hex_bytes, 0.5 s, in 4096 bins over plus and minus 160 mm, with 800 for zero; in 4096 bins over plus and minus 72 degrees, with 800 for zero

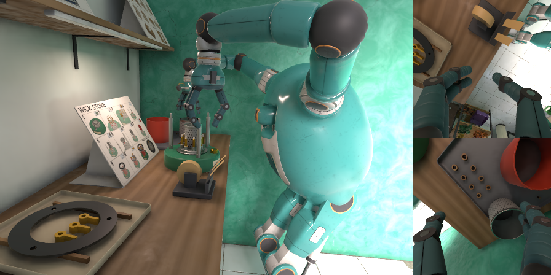R -89 200 1417, 1 100 0, -74 1 67, 126, tips 0 -75 145, 12 73 146, -12 73 146. L 3 129 694, -1 100 0, 94 1 33, 35, tips 0 27 145, 12 -25 146, -12 -25 147. Base. Camera 386, 1 24 97, 100 -4 0

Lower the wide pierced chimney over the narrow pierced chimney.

569AA68E180A7F994A000800800800800800800800800800800800800800800800B8D800800800800800800800800800800800800
